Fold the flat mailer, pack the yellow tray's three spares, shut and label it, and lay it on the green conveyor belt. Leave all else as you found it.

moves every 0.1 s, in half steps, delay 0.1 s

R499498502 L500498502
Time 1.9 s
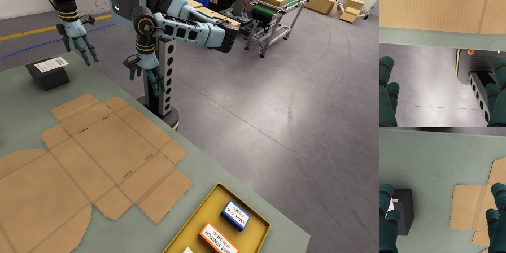C549 R403609429500600500580500439112t519434631i519566631m481566631r481434631e354563487 L475612396500600500420500561112t519566631i519434631m481434631r481566631e543571426

B499502500
B498507499
R503500503 B496515499
L502500501 B494523498
B491531498
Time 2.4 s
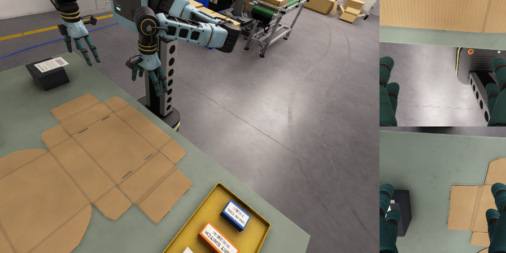C549 R407609428500600500579500439112t519434631i519566631m481566631r481434631e357563486 L478612394500600500421500561112t519566631i519434631m481434631r481566631e546572425

B490537497
B488543497
B487548497
B485553496
B484557495
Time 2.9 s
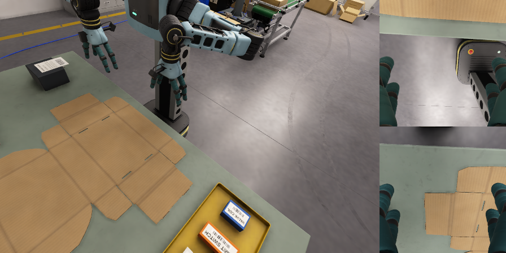C549 R428610420500600500579500438112t519434631i519566631m481566631r481434631e376563479 L498612385500600500421500562112t519566631i519434631m481434631r481566631e565571416

B484560495
B483562496
B483562496
B483562495
B483562495
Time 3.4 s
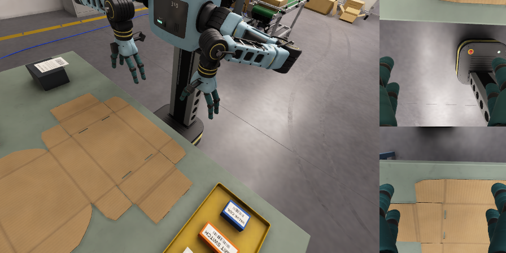C549 R458610407500600500578500437112t519434631i519566631m481566631r481434631e406563468 L528612371500600500422500563112t519566631i519434631m481434631r481566631e594571401

B483560496
B484556496
B486552496
B487548496
B488543497
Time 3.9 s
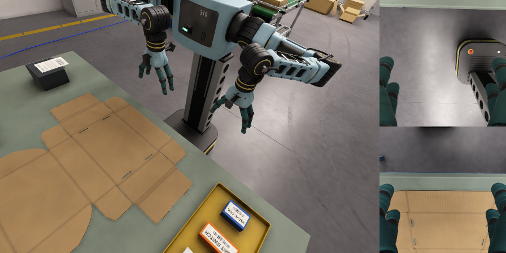C549 R485609396500600500577500436112t519434631i519566631m481566631r481434631e435563457 L555612359500600500423500564112t519566631i519434631m481434631r481566631e622571387

B490537497
B492530498
B494522498
B496515499
hold
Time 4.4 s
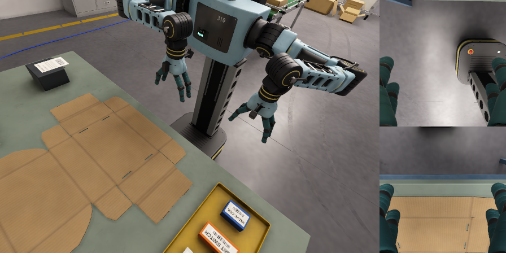C549 R499609389500600500576500435112t519434631i519566631m481566631r481434631e452563450 L569612351500600500424500565112t519566631i519434631m481434631r481566631e638571378

hold
hold
hold
hold
hold
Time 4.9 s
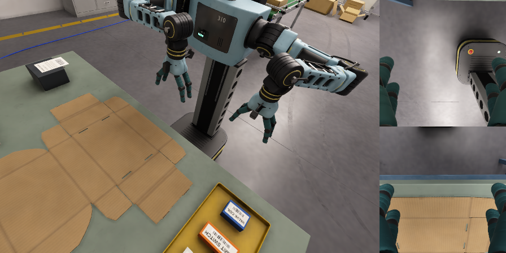C549 R500610389500600500576500435112t519434631i519566631m481566631r481434631e454563449 L569612351500600500424500565112t519566631i519434631m481434631r481566631e640571377

L500498500
L501498494499500502500
L504500483495500505500
L509502469490500509500
L514504454486500512500e508536515
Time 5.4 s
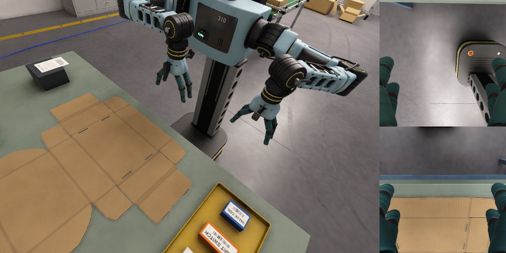C549 R500610388500600500576500435112t519434631i519566631m481566631r481434631e454563449 L570612349498600499424499565112t519566631i519434631m481434631r481566631e640572377

L515506441483502514500e506548515
L512512429481504517500e501560514
L505518425480508519500e495566512
L495524419476512520500e484582510
L478530419474518519500e467590502
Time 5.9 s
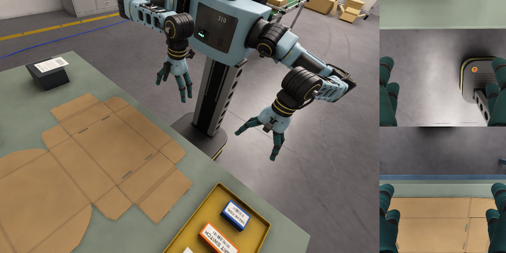C549 R500610388500600500576500435112t519434631i519566631m481566631r481434631e454563449 L572615334486598488426498567112t519566631i519434631m481434631r481566631e641582381

L457534422471524517500e449596494
L430536432475534514500e428596482
L399538448478548511500e407590473
L367534470481560507500e384580464
L339522489480572501500e368562457
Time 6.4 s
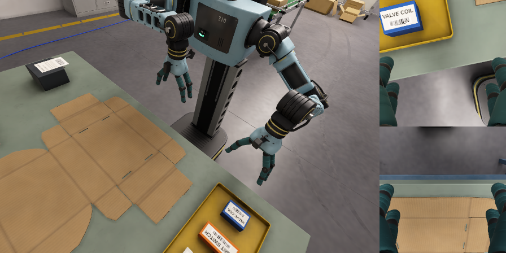C549 R500609388500600500576500435112t519434631i519566631m481566631r481434631e454563449 L560623319472593478444502582112t519566631i519434631m481434631r481566631e630600378

L318502504476580495500e355538452
L305480518471586490500e350514450
L303456529464586486500e349490452
L313438536457584484500e354472459
L329424541455578482500
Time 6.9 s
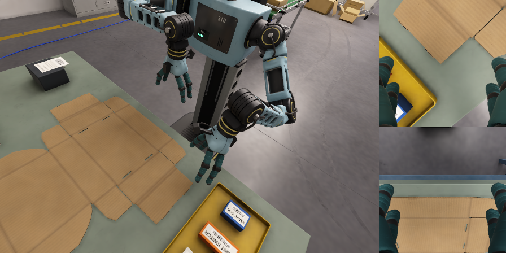C549 R500610388500600500576500435112t519434631i519566631m481566631r481434631e454563449 L521621320465592480499521598112t519566631i519434631m481434631r481566631e600608368

L350418542454572480500
L374418542456562480500
L398424539458552481500
L422434533464540486500
L444450526472530488500
